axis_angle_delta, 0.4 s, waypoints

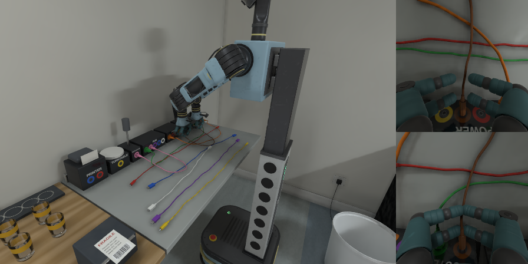R 446 -181 18, -7 -10 -99, -1 99 -10, 0, tips 19 -4 110, 19 6 111, -19 8 109, -19 -8 109. L 446 -9 24, -7 0 -100, 0 100 0, 16, tips 19 16 109, 19 -16 109, -19 -16 109, -19 17 109. Base. Camera -230 947 566, 47 -79 -40, -85 -52 2

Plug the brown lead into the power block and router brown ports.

right position: 1.6 0.0 0.1; rotation: 0.29 -0.31 -0.91 0.1; thumb: 0.0 0.8 -0.7; index: 0.0 -1.2 -1.0; middle: 0.0 -0.9 -0.7; ring: 0.0 0.9 -0.7
left position: 0.1 0.0 0.0; rotation: -0.06 1.00 0.04 0.1; thumb: 0.0 0.0 0.0; index: 0.0 0.0 0.0; middle: 0.0 0.0 0.0; ring: 0.0 0.0 0.0
base: 0.0 0.0 0.0
